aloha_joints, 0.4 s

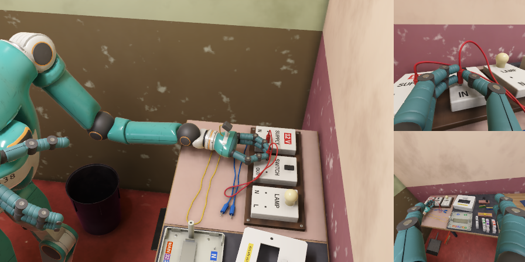R joints 71 72 1 124 79 -75 131, 499 -187 451, 78 53 -34, 50 -85 -18, 126, tips 0 -75 146, 12 74 147, -12 74 147. L joints 34 16 16 83 16 -13 80, 696 390 64, 99 11 0, 11 -99 -8, 5, tips 0 13 145, 12 -8 146, -12 -9 147. Torso joints 446. Base. Camera 905 -522 998, -31 66 -68, 91 42 0
[0.595, 0.283, 0.278, 1.454, 0.280, -0.229, 1.399, 0.04, 0.000, 0.013, 0.145, 0.012, -0.008, 0.146, -0.012, -0.009, 0.147, 1.233, 1.265, 0.018, 2.170, 1.380, -1.307, 2.280, 1.00, 0.000, -0.075, 0.146, 0.012, 0.074, 0.147, -0.012, 0.074, 0.147, 0.446, 0.000, 0.000, 0.000]

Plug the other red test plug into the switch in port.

[0.595, 0.285, 0.269, 1.418, 0.284, -0.212, 1.395, 0.00, 0.000, -0.007, 0.135, 0.012, 0.007, 0.139, -0.012, 0.007, 0.139, 1.239, 1.263, 0.012, 2.167, 1.378, -1.307, 2.280, 1.00, 0.000, -0.075, 0.146, 0.012, 0.074, 0.147, -0.012, 0.074, 0.147, 0.445, 0.000, 0.000, 0.000]
